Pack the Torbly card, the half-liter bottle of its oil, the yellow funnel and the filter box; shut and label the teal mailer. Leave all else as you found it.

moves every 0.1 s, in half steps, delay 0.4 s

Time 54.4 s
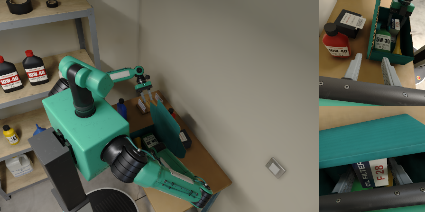C546 R518842453486596524413500451067e569759362 L508789539538564433413500451040e401758536

R530410465517486525500
R543414455521484527500
R546420449522486529500
R552424443523490526500
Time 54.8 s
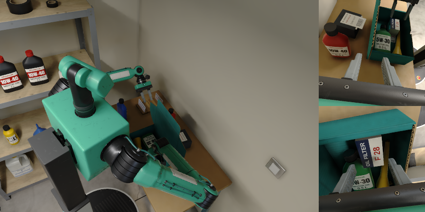C546 R519823451481594527414497449045e575750355 L508789539538564433413500451040e401758536

R554428443525494522500
R563432445529500520500
R571436447529506517500
R581444455530512515500
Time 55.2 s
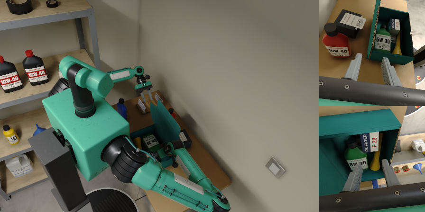C546 R528805442460584538421490439040e578734333 L508789539538564433413500451040e401758536

R590454466531516512500
R598470485531518509500
R600486502530518510500
R585500516524516509500e500514504
